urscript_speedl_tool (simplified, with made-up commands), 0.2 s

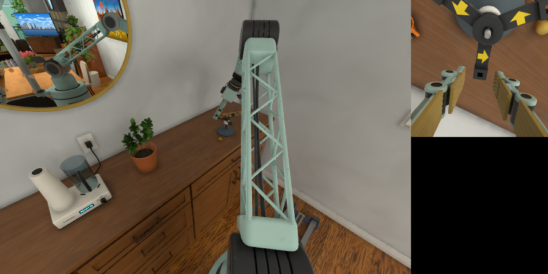R 85 635 1106, -40 91 12, -27 0 -96, 50. Camera 778, 0 61 79, 100 0 0

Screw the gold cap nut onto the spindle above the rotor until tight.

speedl(in_tool([-0.005, 0.012, -0.047, -0.01, 0.07, -0.12]), a=5)
rq_move(182)
